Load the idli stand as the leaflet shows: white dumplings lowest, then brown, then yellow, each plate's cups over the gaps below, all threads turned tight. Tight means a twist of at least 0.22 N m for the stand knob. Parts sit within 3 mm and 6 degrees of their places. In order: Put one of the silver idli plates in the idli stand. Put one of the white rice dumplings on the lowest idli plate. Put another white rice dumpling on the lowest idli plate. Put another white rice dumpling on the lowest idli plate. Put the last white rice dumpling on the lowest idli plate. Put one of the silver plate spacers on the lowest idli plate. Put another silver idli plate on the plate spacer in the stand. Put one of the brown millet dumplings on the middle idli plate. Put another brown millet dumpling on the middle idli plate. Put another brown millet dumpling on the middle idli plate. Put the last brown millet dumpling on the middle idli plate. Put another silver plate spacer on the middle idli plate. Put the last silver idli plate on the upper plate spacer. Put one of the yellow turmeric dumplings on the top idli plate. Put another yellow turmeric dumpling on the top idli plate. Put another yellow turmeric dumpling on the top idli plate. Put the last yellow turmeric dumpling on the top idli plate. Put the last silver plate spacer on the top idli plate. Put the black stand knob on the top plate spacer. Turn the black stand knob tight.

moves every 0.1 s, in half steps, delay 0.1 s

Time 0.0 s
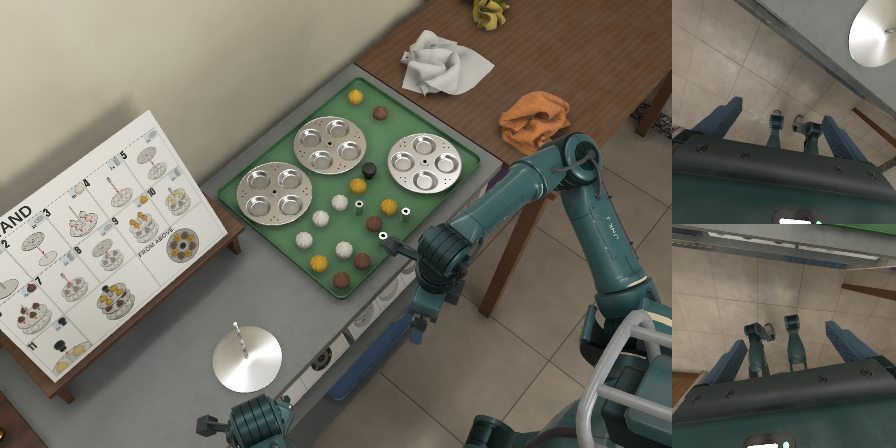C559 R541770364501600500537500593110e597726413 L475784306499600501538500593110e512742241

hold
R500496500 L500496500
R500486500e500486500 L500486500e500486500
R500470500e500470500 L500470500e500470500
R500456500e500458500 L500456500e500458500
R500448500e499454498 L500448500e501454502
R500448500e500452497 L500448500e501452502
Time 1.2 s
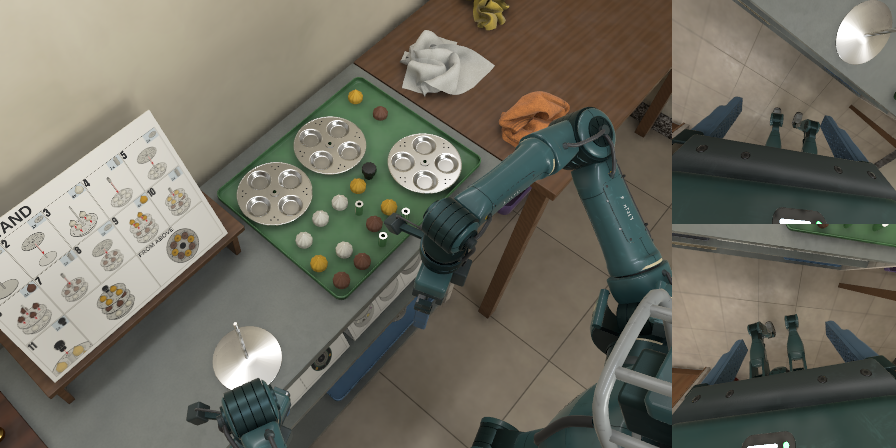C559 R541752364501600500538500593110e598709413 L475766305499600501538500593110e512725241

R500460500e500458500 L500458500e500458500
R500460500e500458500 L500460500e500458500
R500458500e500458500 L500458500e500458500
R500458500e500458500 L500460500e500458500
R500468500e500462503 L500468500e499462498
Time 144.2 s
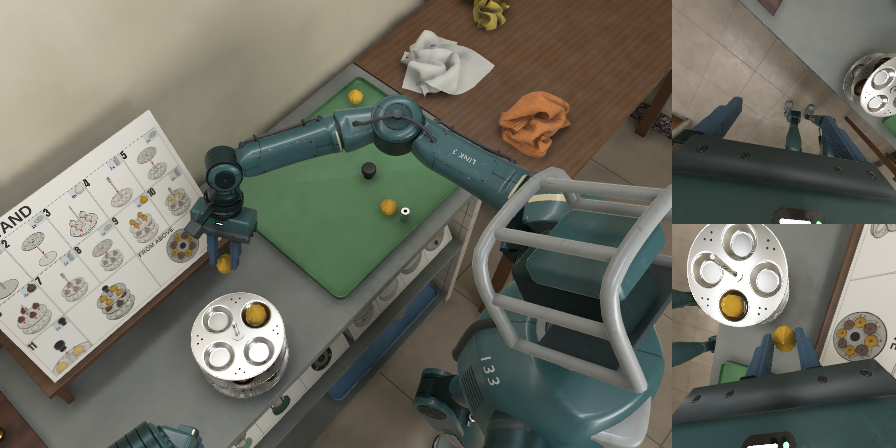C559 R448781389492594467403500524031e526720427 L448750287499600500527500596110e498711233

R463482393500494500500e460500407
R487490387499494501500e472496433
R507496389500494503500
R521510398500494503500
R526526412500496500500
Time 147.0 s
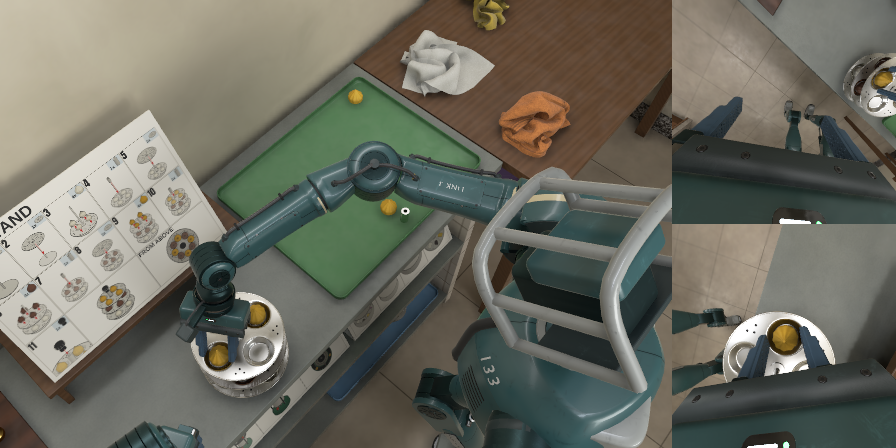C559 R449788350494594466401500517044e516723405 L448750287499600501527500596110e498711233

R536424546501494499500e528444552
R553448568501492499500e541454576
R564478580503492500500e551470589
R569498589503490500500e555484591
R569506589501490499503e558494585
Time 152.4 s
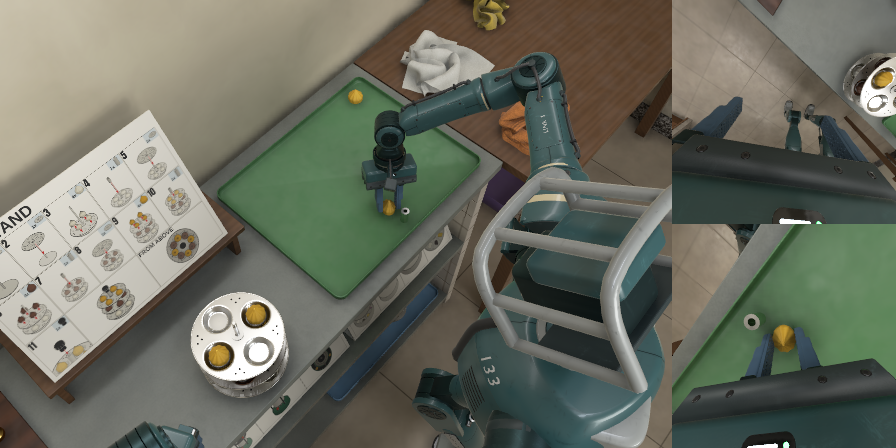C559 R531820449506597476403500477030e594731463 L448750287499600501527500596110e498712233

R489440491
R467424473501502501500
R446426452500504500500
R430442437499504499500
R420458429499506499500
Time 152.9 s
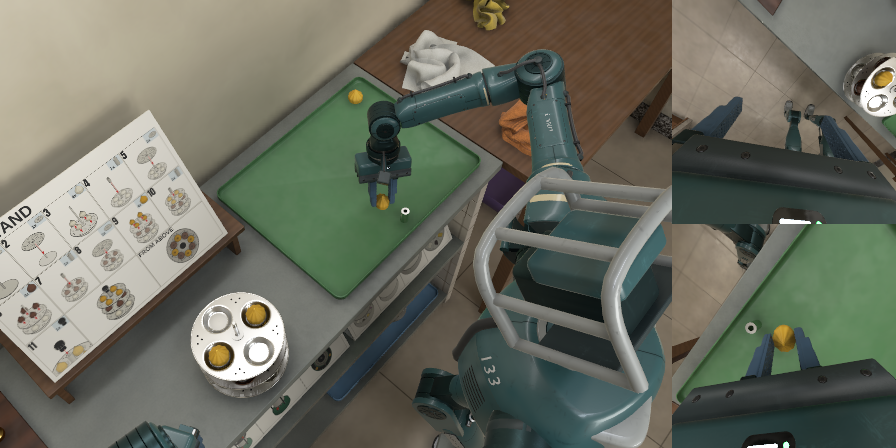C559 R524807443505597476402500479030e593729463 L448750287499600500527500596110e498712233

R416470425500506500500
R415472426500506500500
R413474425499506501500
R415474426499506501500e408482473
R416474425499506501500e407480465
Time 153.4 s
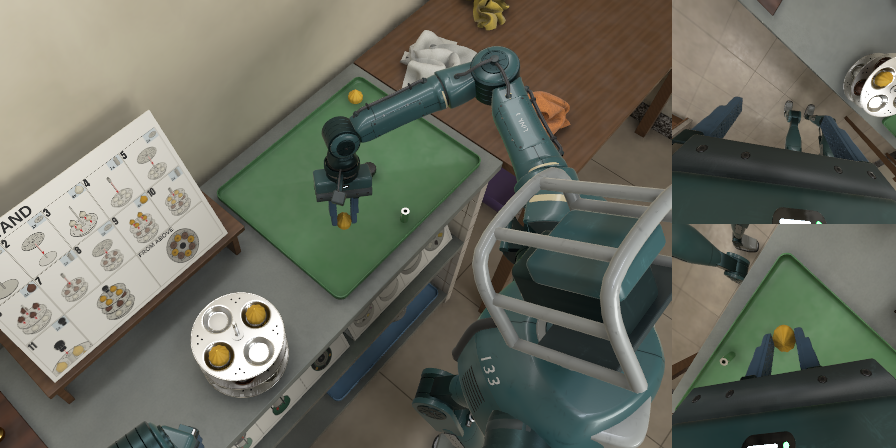C559 R505799426505597476401500483030e570725460 L448750287499600500527500596110e498711233

R416472425500506500500e409482458
R416472425500506500500e412486453
R415474426e414490446
R415474426499506501500e421490442
R416474425499506501500
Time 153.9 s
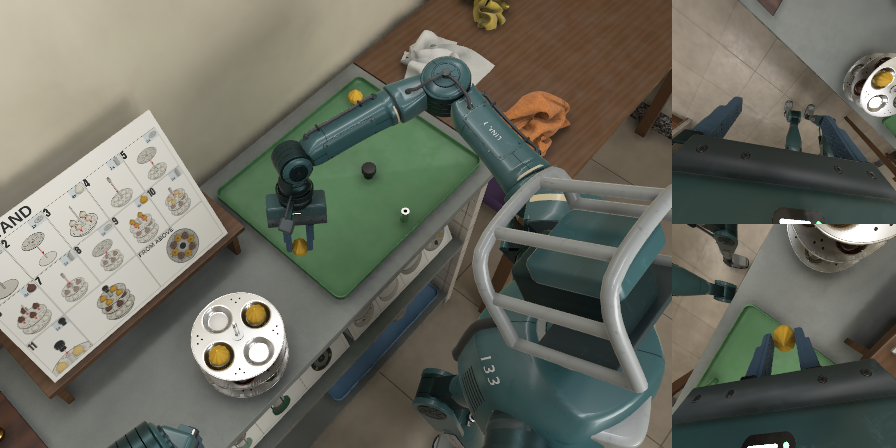C559 R481791405503597476401501488030e546721448 L448750287499600500527500596110e498711233

R415472426501506501500
R415474426501506501500
R416474425499506501500
R417476426499506501500e436498402
R423484427500506500500
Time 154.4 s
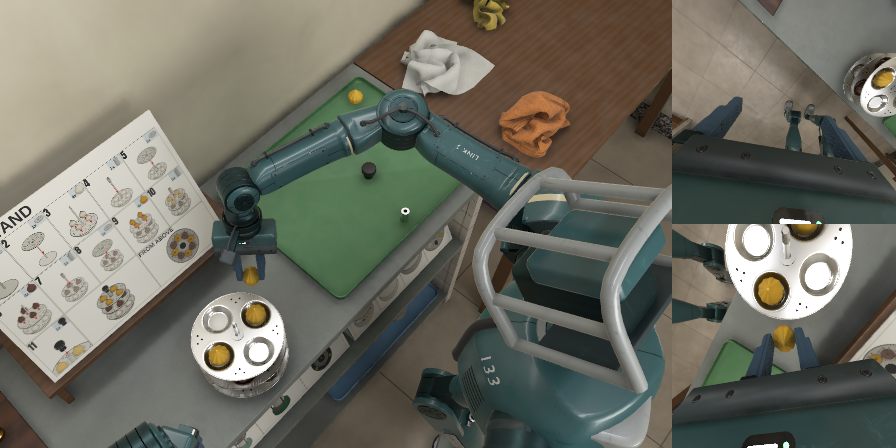C559 R460784385502597475400500494030e527721428 L448750287499600500527500596110e498711233

R431494430501506501500
R458516444
R481532461
R495526480
hold
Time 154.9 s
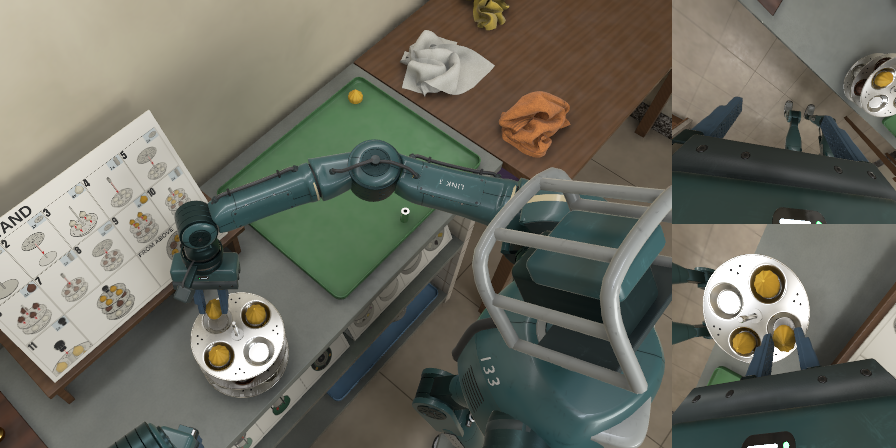C559 R446785369501597475400500497030e516725406 L448750286499600500527500596110e498711233

R500500500
hold
R501502501
R503512500
R503522500
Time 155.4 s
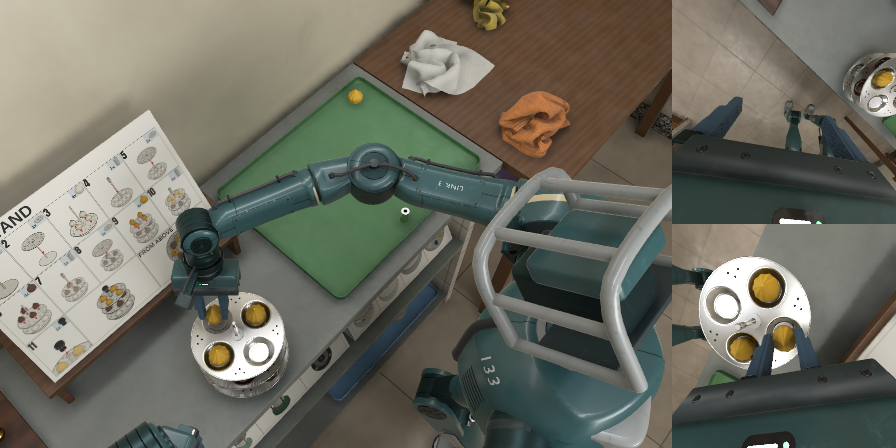C559 R446787368500597476400500497030e516725406 L448750287499600501527500596110e498711233

R503526500
R501522501
R500512500
hold
hold
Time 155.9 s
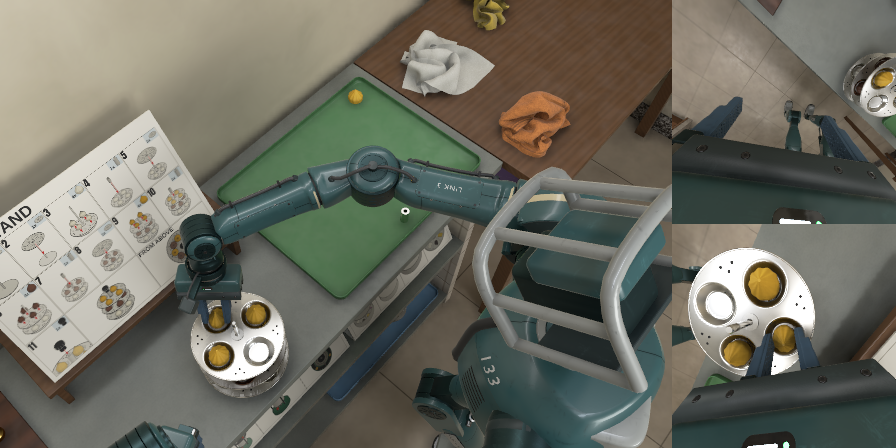C559 R446792368500597475400500497030e516728406 L448750287499600500527500596110e498711233

hold
hold
R501498499500500500514
hold
hold
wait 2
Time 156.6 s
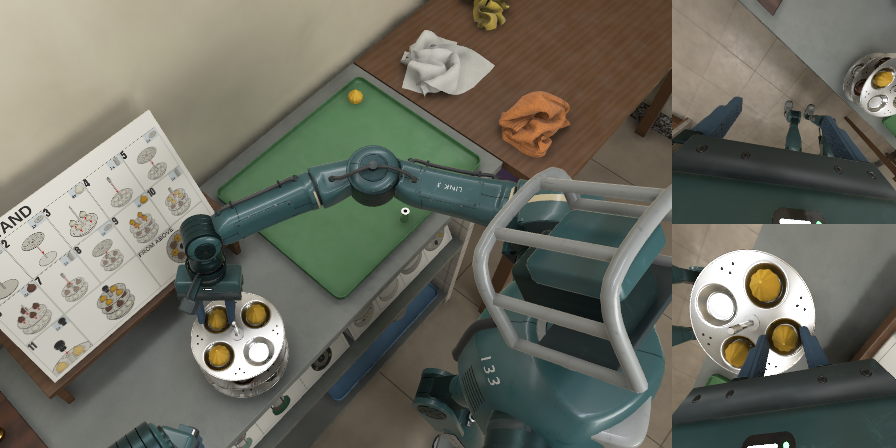C559 R447792368500597476400500497044e516728406 L448750287499600501527500596110e498711233

hold
R502482523500502500500
R506464551500506500500e512474537
R514456581497516500500e530466570
R526468595494526500500e542468589
R534484601494534500500e553482598
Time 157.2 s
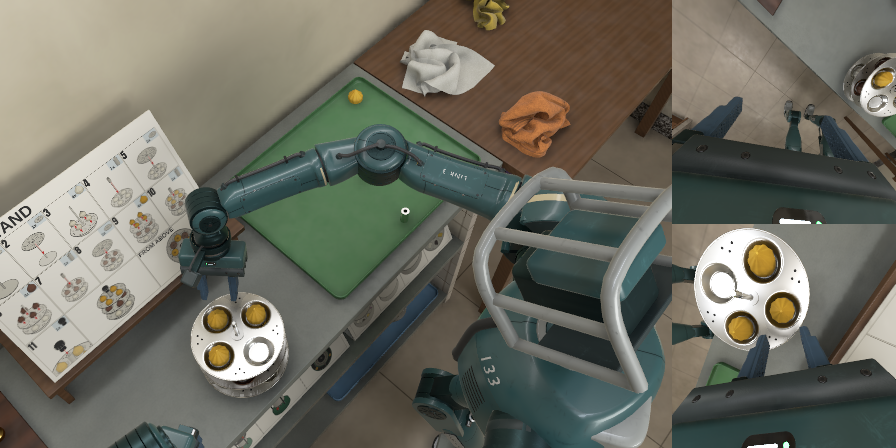C559 R448786377499597475400500503044e519724414 L448750286499600501527500596110e498711233

R537498598494538500500e560490594
R541508590494538500500e562496584
R539512588494538503500e564496577
R539512586494538503500e564498569
R539514588494540503500e567502563
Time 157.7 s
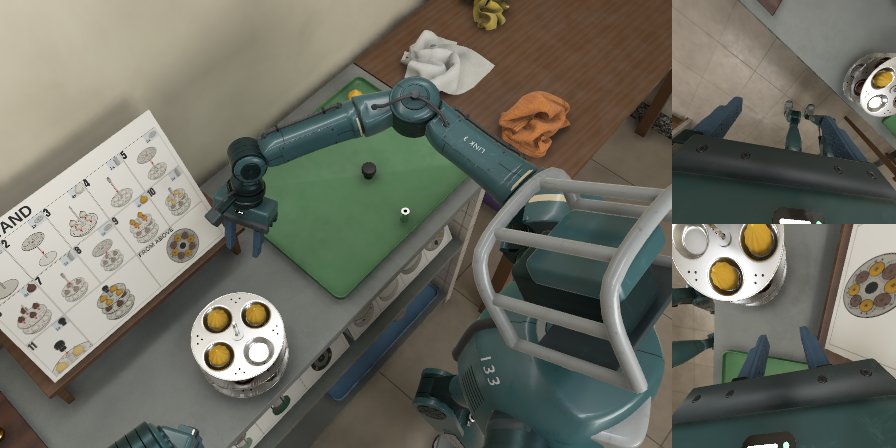C559 R458786404488595472408499538044e534721438 L448750287499600501527500596110e498711233

R539514588494540503500e566504556
R539512588494538503503e565504549
R541512590497538503500e570506545
R539512588497538503500e570506539
R539514588496540504500e569508535
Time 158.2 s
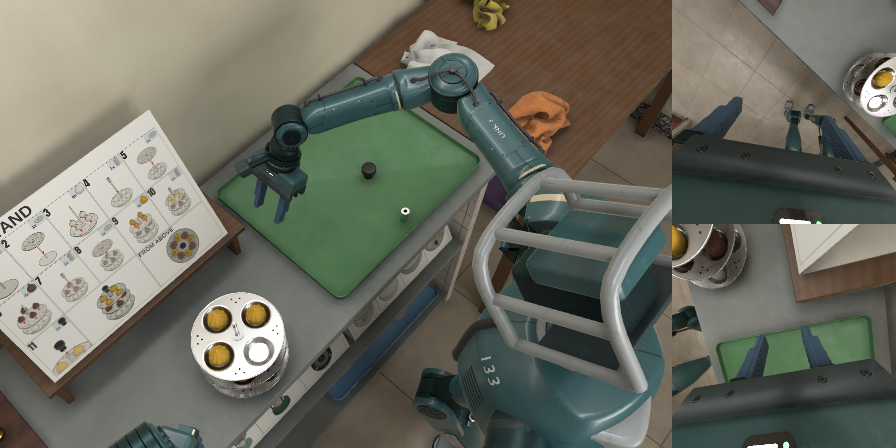C559 R468789427476594475427499568047e552721452 L448750287499600501527500596110e498712233

R539514588496540504500e566506529
R539514588496538504500e562508525
R539514591498538504500e561508520
R541512590497540506500e561506517
R541512590497540506500
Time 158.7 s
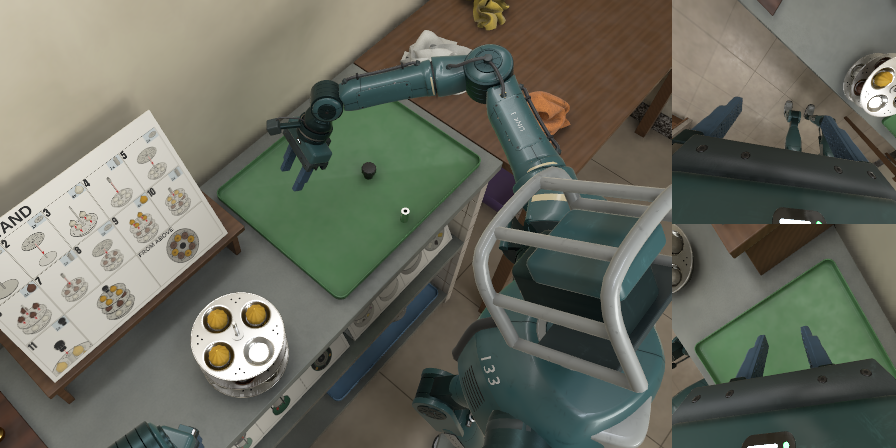C559 R478792450464592482455500589047e569723460 L448750287499600501527500596110e498711233

R541512590498540504500
R542514594498540504500
R542514594500540506500
R542514591500538506500
R542514591500538506500
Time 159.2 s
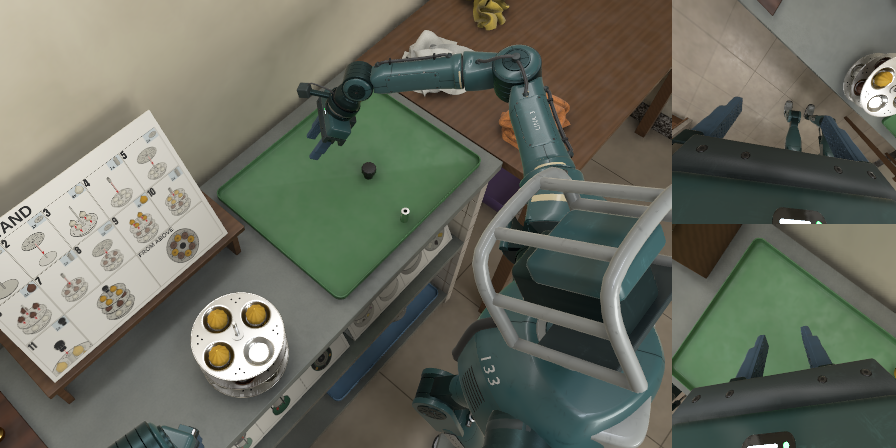C559 R487795472456590494486500599047e583726463 L448750287499600501527500596110e498711233

R540512593500540506500
R541512590500540506500
R542512591503540506503e520502498
R543512593503538506500e516500499
R543512593503538506500e510502499
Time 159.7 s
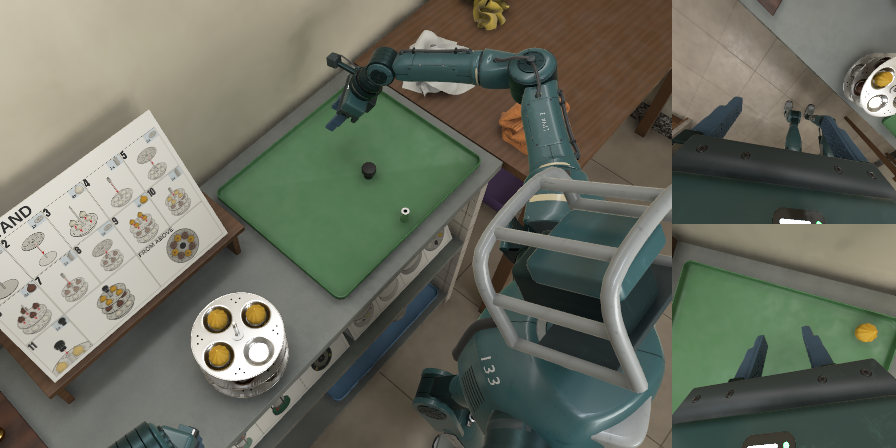C559 R499799498452587512525500597050e591729463 L448750287499600501527500596110e498711233

R545514592501540504500
R545514592503540506500
R543520593504540504500
R538528590503536503500
R522536572503528503500
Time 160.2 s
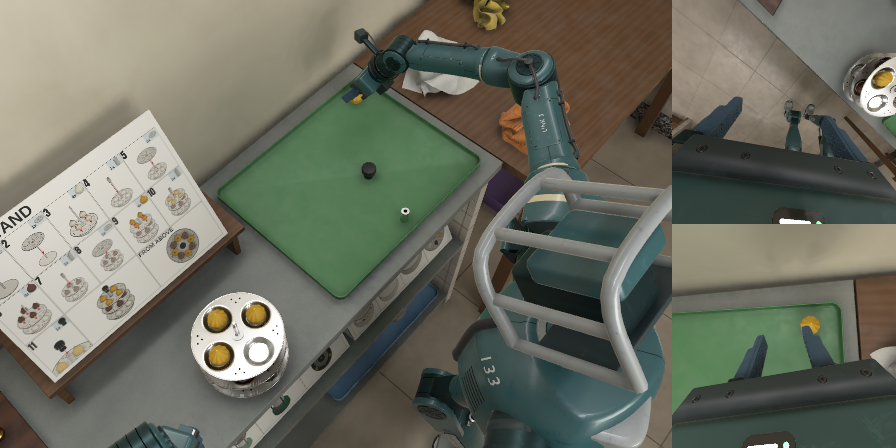C559 R510803522456585530557500583050e591730463 L448750287499600501527500596110e498712233

R507538550503518503500
R500526524
R500510508
hold
hold
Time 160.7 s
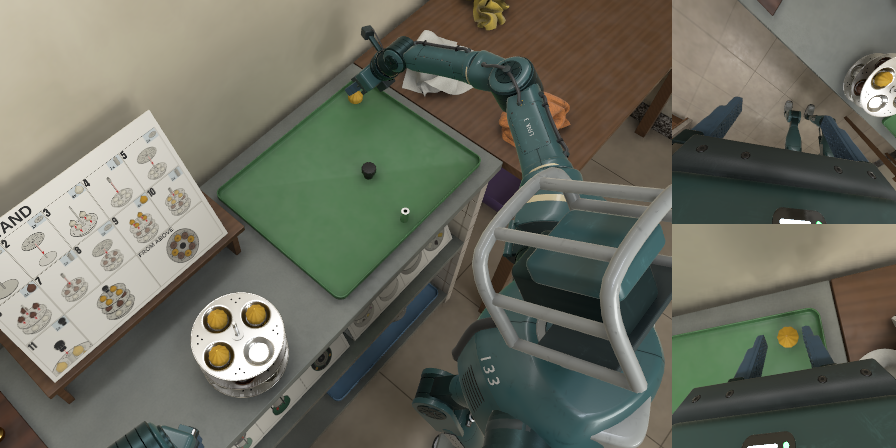C559 R511809531458584536565500576050e584734463 L448750287499600501527500596110e498711233

hold
hold
R497524503500500500497
R495548507500500500496
R494556508
R495544507500500500497
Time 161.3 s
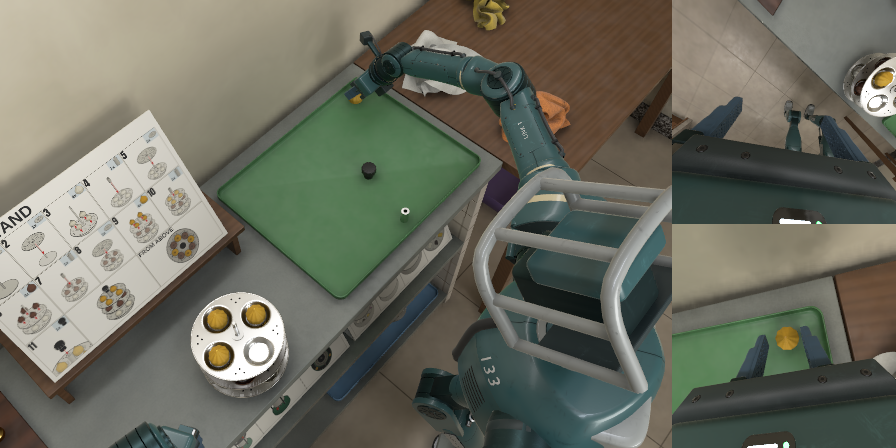C559 R511816532458584536565500576046e581737462 L448750287499600501527500596110e498712233

R497524503
hold
hold
R501500501501500499497
R501500501501502499496
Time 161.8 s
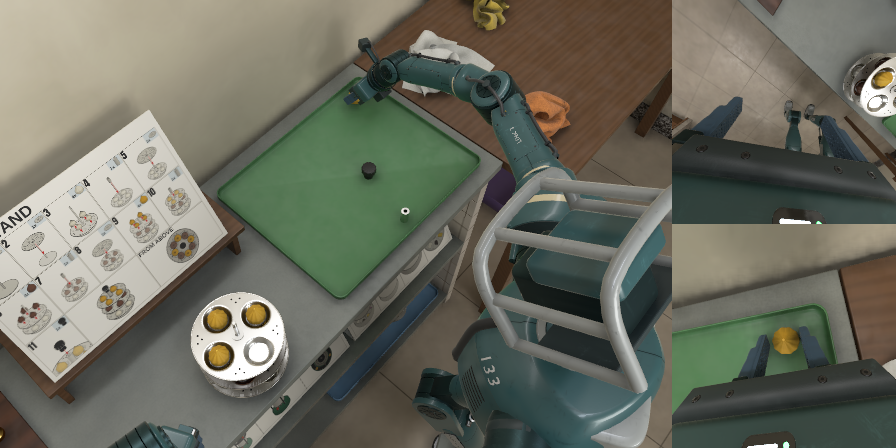C559 R510820532458584535565500576040e577741461 L448750287499600501527500596110e498711233

hold
R499500499500500500497
hold
R500500500500500500497
hold
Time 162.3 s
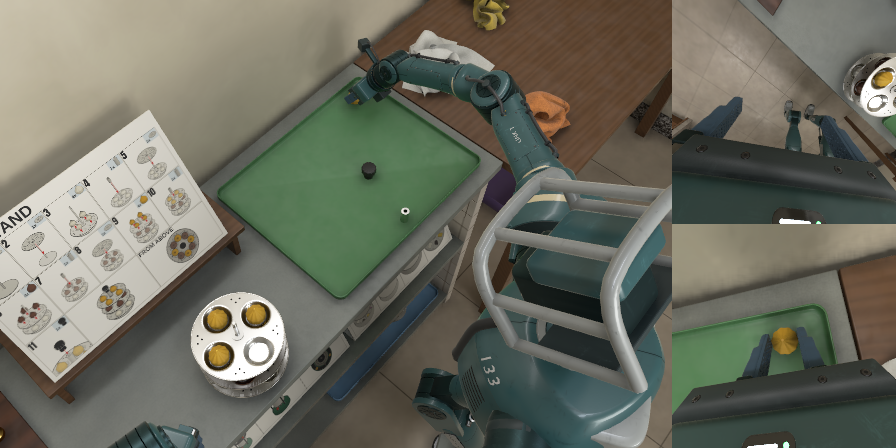C559 R510820532459584536565499576036e577741461 L448750287499600501527500596110e498712233

hold
hold
R500500500500500500497
R500500500500500500496
R500500500500500500509
R500500500500500500497
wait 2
R499470496500500500496e514472504
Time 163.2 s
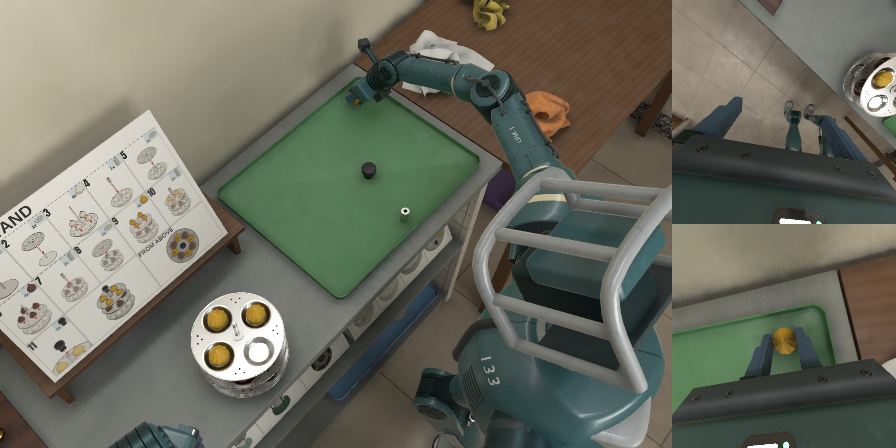C559 R510820532459584536565499576031e577741461 L448750287499600501527500596110e498712233

R498442486500498500509e532452509
R492428459499498501497e553446511
R485434430497498500509e563460508
R476450408
R473466398500496500500
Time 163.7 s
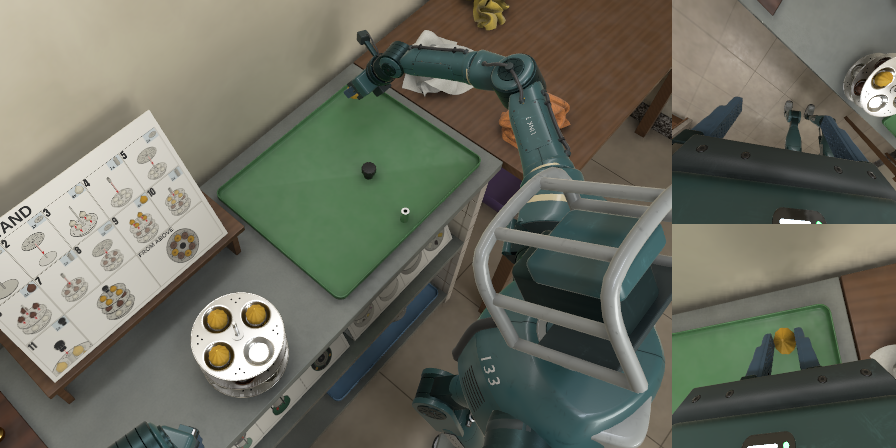C559 R509809527458584536565500576029e586731463 L448750287499600500527500596110e498711233

R473478392
R472482391500496500500
R472484391500496500500
R472484391499496499500
R473484392497496500500
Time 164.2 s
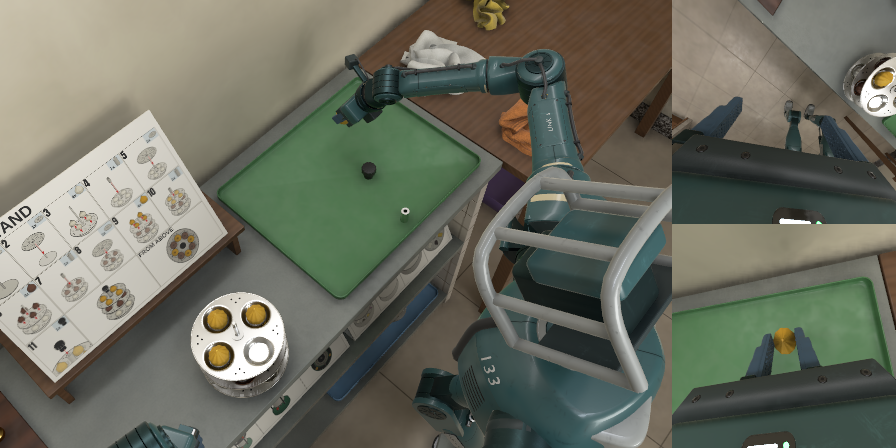C559 R502801497457583535562499578030e595729463 L448750287499600500527500596110e498711233

R472484391499496501500
R473486390500496500500
R473486392500496500500
R473484392499496499500
R473484390499496499500e449484497
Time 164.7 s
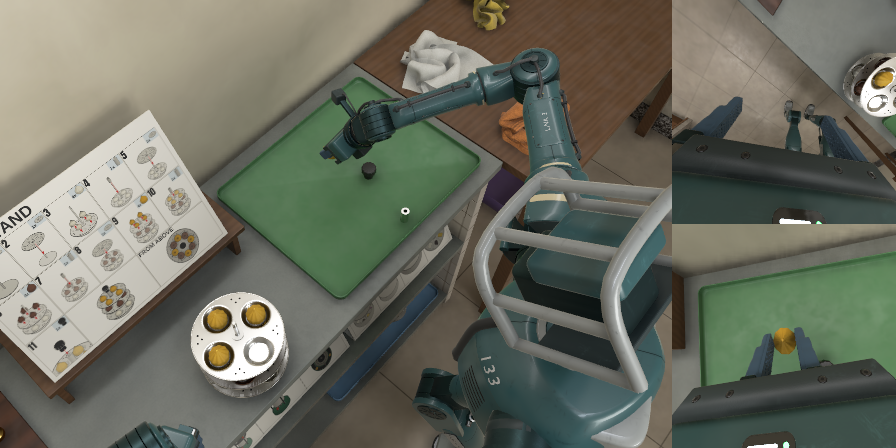C559 R496796469456583533560500580030e591729463 L448750287499600500527500596110e498711233

R473484390500496500500
R473484392500496500500
R473484392499496499500
R473484392499496499500e423484483
R475484391500496500500e416482476
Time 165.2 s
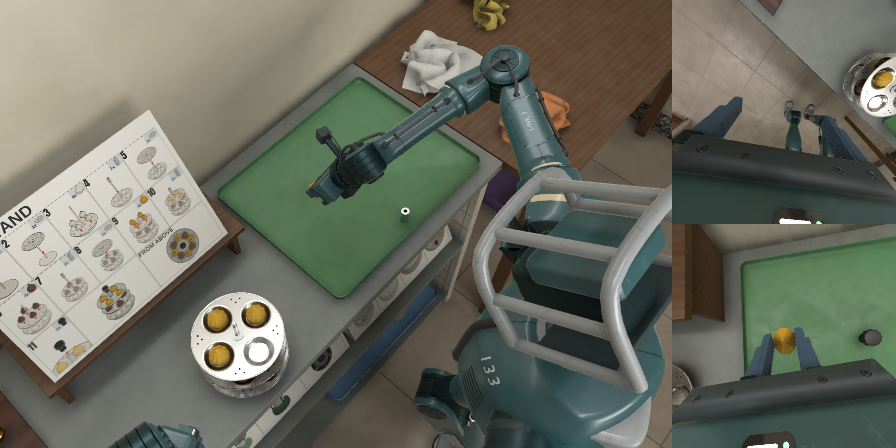C559 R489792441455584532557499582030e575725462 L448750287499600500527500596110e498711233

R473484392499496501500e417484470
R473484390499494501500e411486461
R472484391e412486456
R473482390500496500500e411490449
R473484390499496499500e414490440
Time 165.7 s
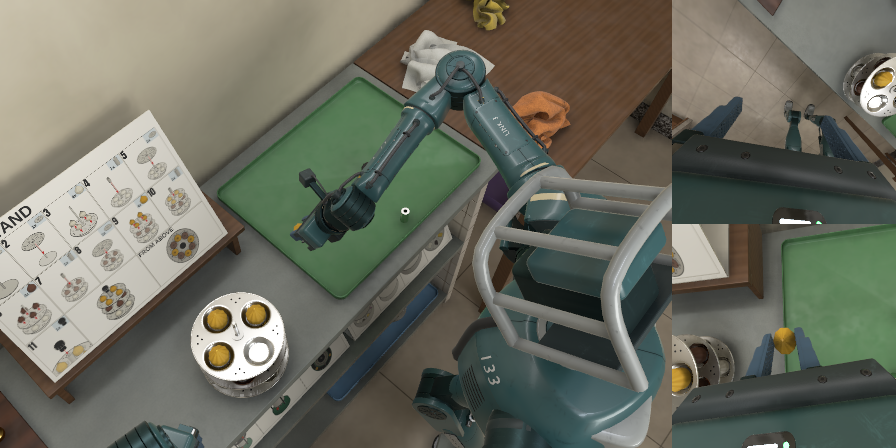C559 R483788413454584530554500584030e553721453 L448750287499600500527500596110e498711233

R475484391499496499500e417488432
R473484392500496500500e422490428
R473482392500496500500e429494427
R473482390499496501500e433494420
R475484391499496501500e441494416
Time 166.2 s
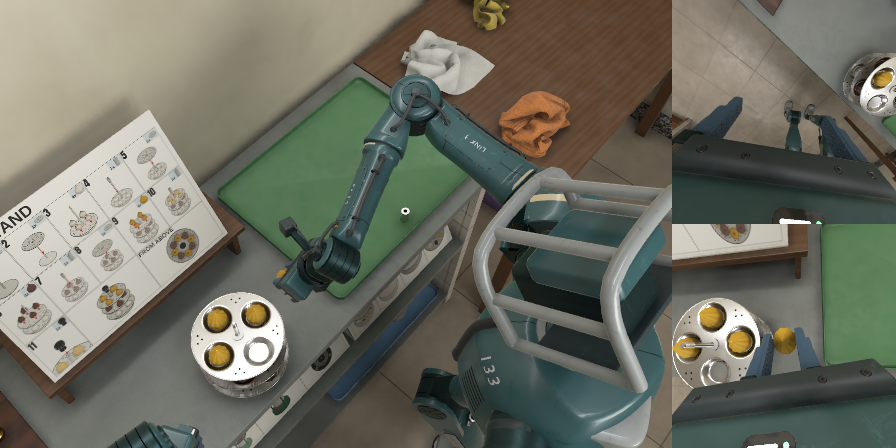C559 R476783384454584529552499586030e532719435 L448750287499600501527500596110e498711233

R473486392500494500500e445496409
R471494399e454500413
R469504409500496500500
R471522440
R475534472
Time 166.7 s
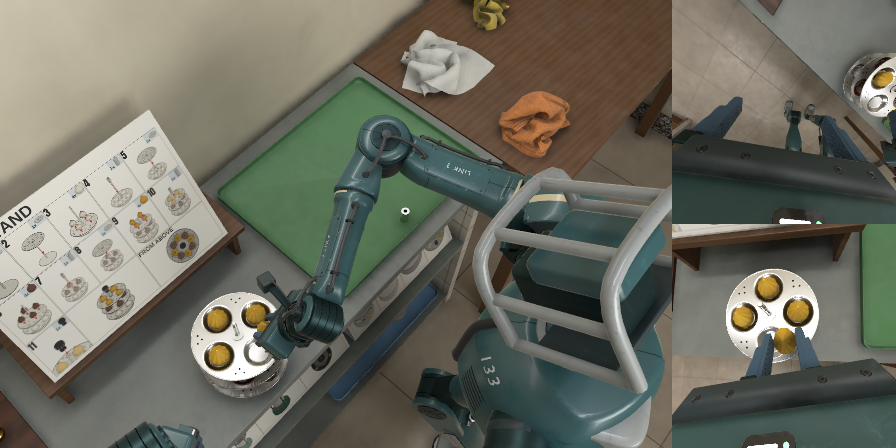C559 R470781360453584527549499587030e519719412 L448750287499600500527500596110e498711233

R483526493499498501500
R493510498
hold
hold
hold
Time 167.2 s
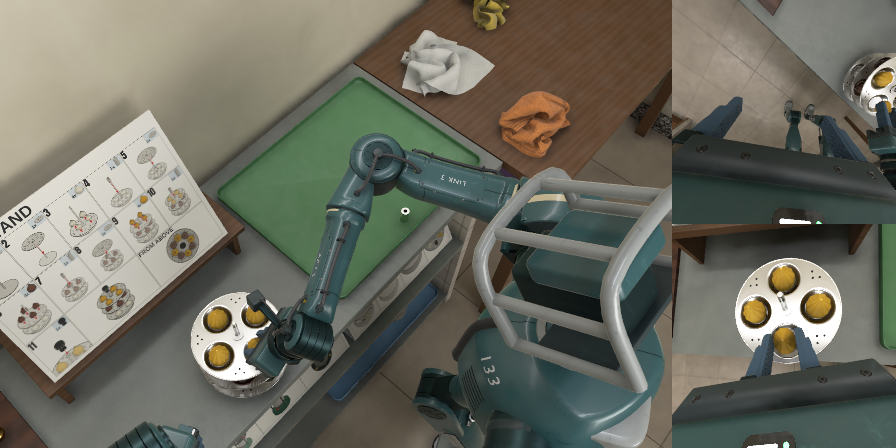C559 R466786354452584526548500588030e517722408 L448750287499600501527500596110e498711233

R500510503
R500522503
R501526501
R500518500
R500510500
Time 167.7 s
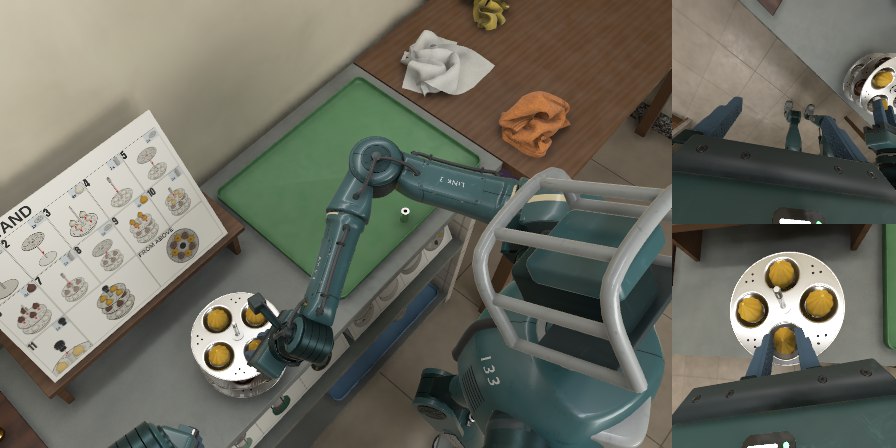C559 R466790354452584526548500588030e517724408 L448750287499600501527500596110e498712233

hold
hold
hold
R500500500500500500514
hold
hold
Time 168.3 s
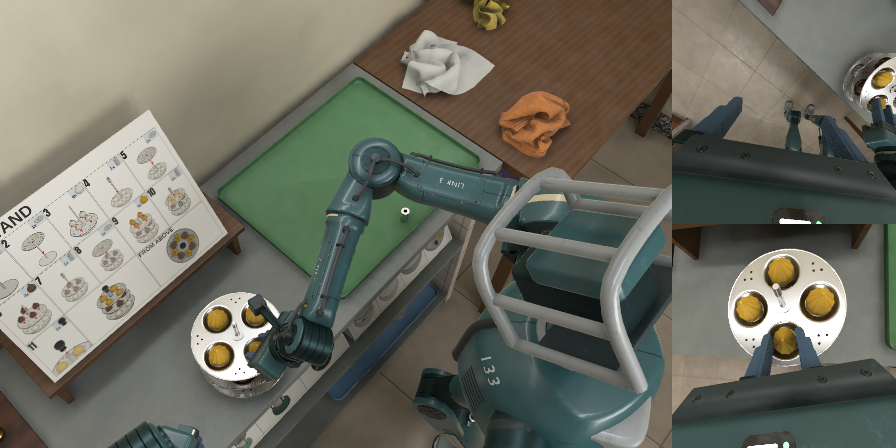C559 R466791354452584526548500588036e517725408 L448750287499600501527500596110e498712233

hold
hold
hold
R512474508500496500500
R526454517501492501500
R546458542501480501500e532462568
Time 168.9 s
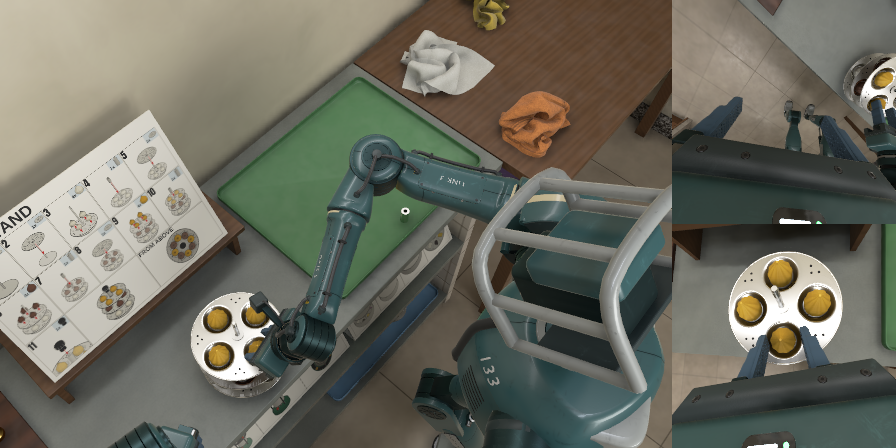C559 R467787355451584525546500589044e518724409 L448750286499600501527500596110e498712233

R560482567501470501500e551470599
R566502583501464501500e568486614
R568516587501462501497e583500619
R568520587501462501500e597506614
R569522586501464501500e611510605
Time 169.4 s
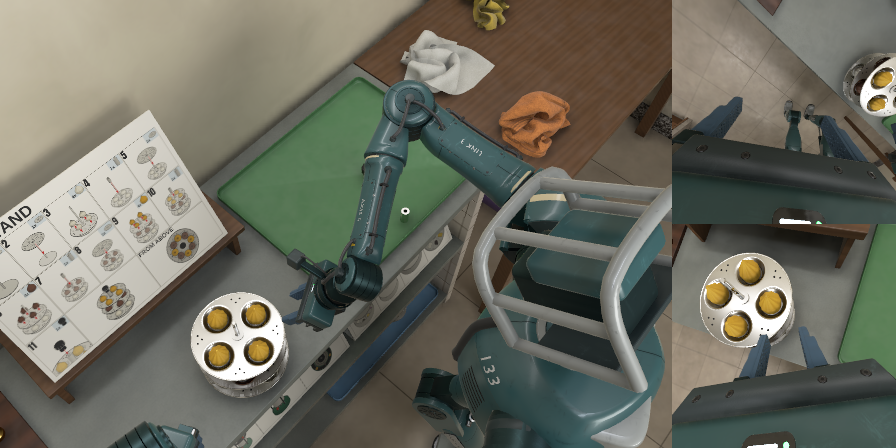C559 R481785371445583513523500597041e531719434 L448750287499600501527500596110e498711233

R569522586501464501500e628514597
R568522584501462501500e645516590
R568522587501462501500
R568522584501464501500
R569522583500464503500e685542532
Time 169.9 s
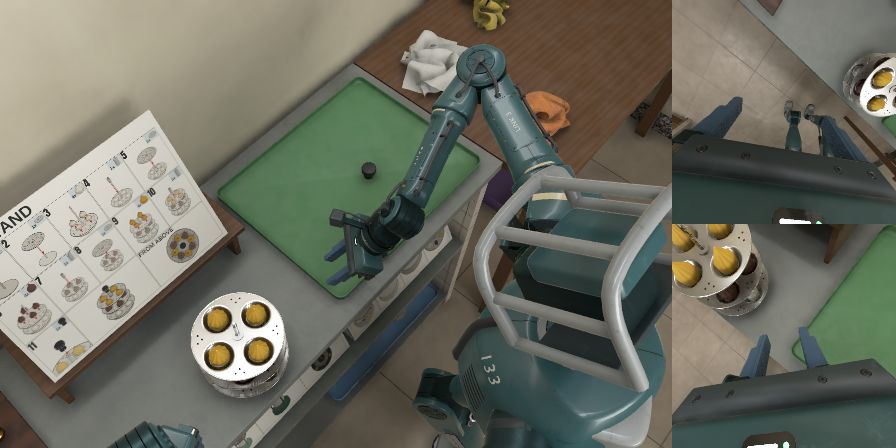C559 R500791396443582492486500599041e566722459 L448750287499600501527500596110e498711233

R568520581499464501497e684548510
R565520581500466500500
R561518580501468501496
R561520577501466501500
R563520576501466501500
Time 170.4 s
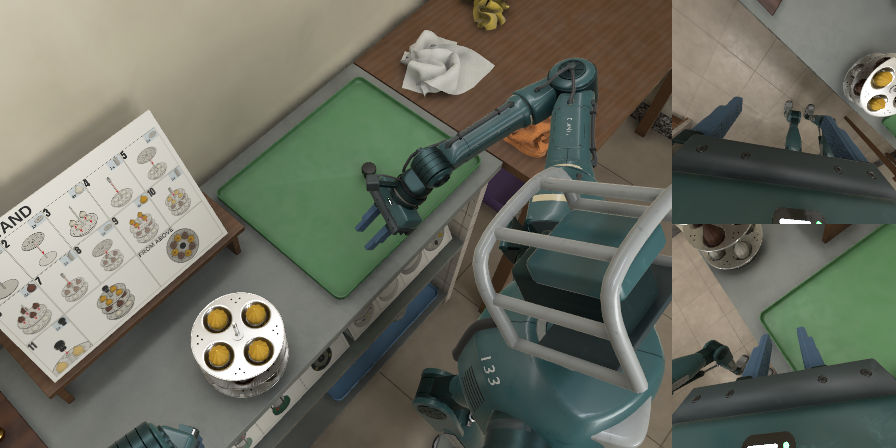C559 R517796416447580474457500590036e610732461 L448750287499600501527500596110e498711233

R563518576501466501500
R567520580501464501500
R569524580500462503500
R567528577499462501500e528516483
R556534565499468501500e512514492
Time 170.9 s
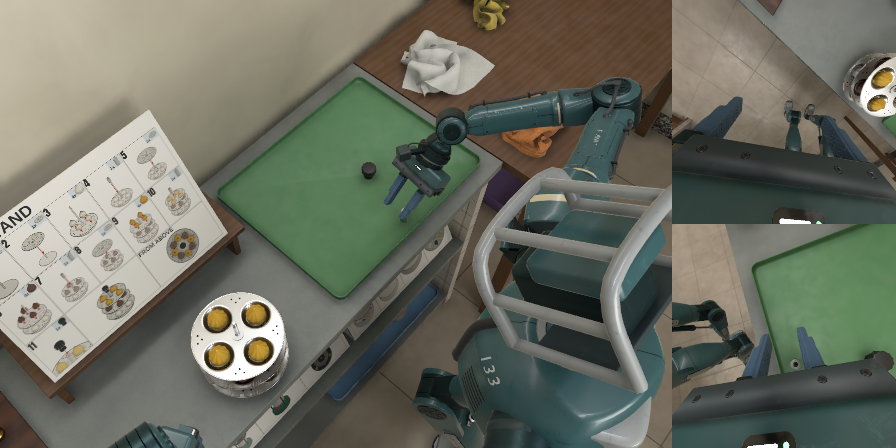C559 R532801435455579460434500575036e629736453 L448750287499600501527500596110e498711233

R535542541500476503500
R519544521501484501500
R505526506
R501508501
hold
